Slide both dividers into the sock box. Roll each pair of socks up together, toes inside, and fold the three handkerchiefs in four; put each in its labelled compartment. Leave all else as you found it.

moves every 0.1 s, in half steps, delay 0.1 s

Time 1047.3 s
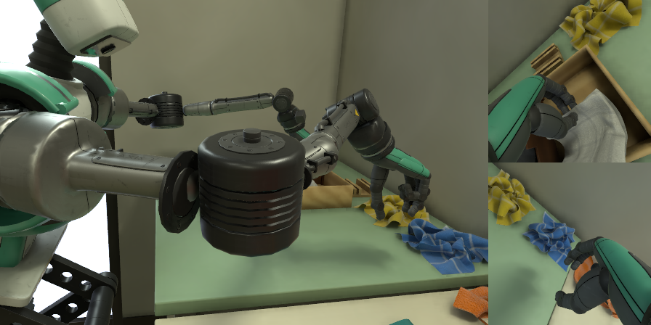C516 R575566417510599503595489528045t515517624i524577625m506577625r490540566l478539559e504531334 L548581511484599497403483480000t516456622i524441624m506443624r490457556l478458551e450542525

hold
hold
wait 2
L500500500
L504502501499500502500
L507506500
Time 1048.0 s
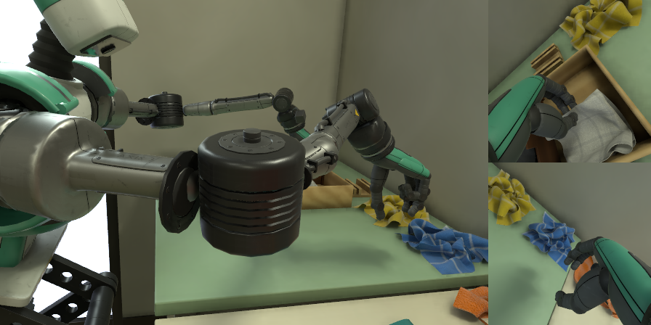C516 R575566417510599503595489528045t515517624i524577625m506577625r490540566l478539559e504531334 L548581511484599497403483480000t516456622i524441624m506443624r490457556l478458551e450542525

L509506502
L508508503
L508508503
L509508502
L509506502
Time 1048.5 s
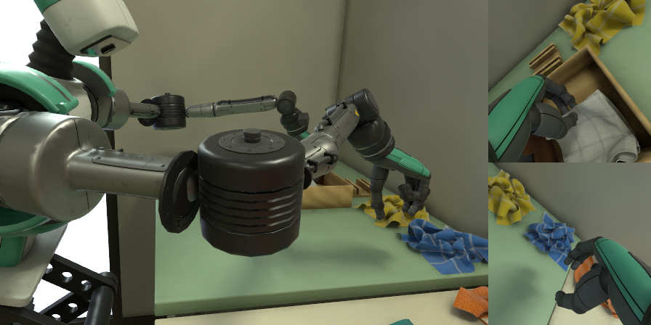C516 R575566417510599503595489528045t515517624i524577625m506577625r490540566l478539559e504531334 L550583512483598496403482481000t516456622i524441624m506443624r490457556l478458551e452542524

L509506502
L509506502
L509508502500498500500
L509508502
L509506502
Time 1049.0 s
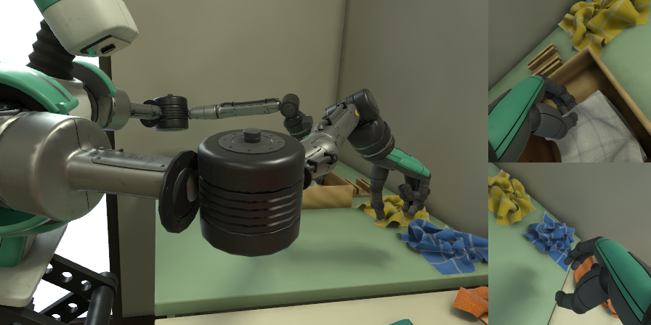C516 R575566417510599503595489528045t515517624i524577625m506577625r490540566l478539559e504531334 L553585512483598496404482480000t516456622i524441624m506443624r490457556l478458551e454543522

L510506503
L510504503501500498500
L509504502502500497500
L509504502501500496500e503494500
L509504502501500496500
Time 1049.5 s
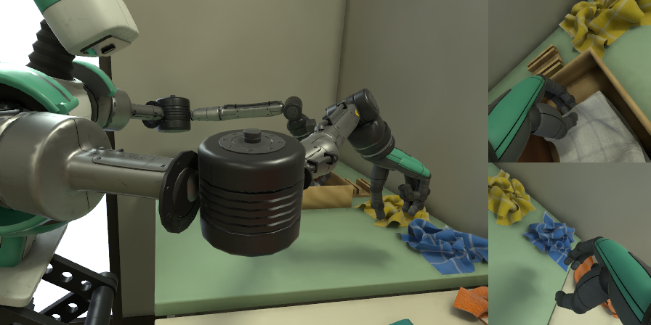C516 R575566417510599503595489528045t515517624i524577625m506577625r490540566l478539559e504531334 L555587513484599497404484480000t516456622i524441624m506443624r490457556l478458551e456543521

L510502503501500496500
L512506501
L510506503501500496500
L510504503
L509504502501500496500
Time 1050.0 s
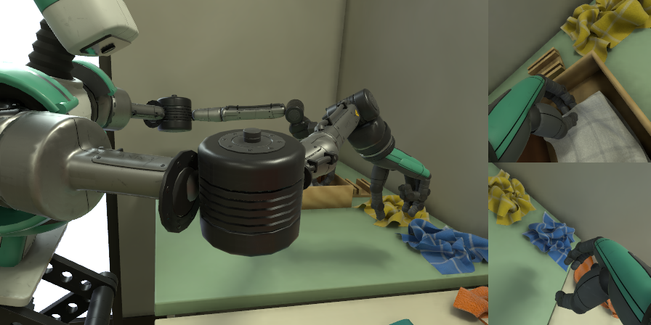C516 R575566417510599503595489528045t515517624i524577625m506577625r490540566l478539559e504531334 L558588513487599497403487480000t516456622i524441624m506443624r490457556l478458551e457543520

L510502500501500496500
L509504502
hold
Lm500504498
hold
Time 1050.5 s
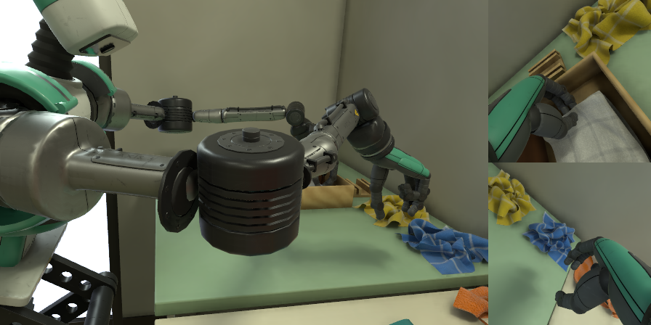C516 R575566417510599503595489528045t515517624i524577625m506577625r490540566l478539559e504531334 L560589514489599498403489479000t516456622i524441624m506443624r490457556l478458551e458544519

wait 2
L498498499500500497500i499506498
L496496499502502494500t500499499i499503499m500501499r500502502l501502502
L494496498502502491500t499509502i500498501m501496501r500502506l501502506
L491496498502500491500t499512503i500496501m501495501r500502509
L491496498502500491500t499515503i500493501m500492501l500501504
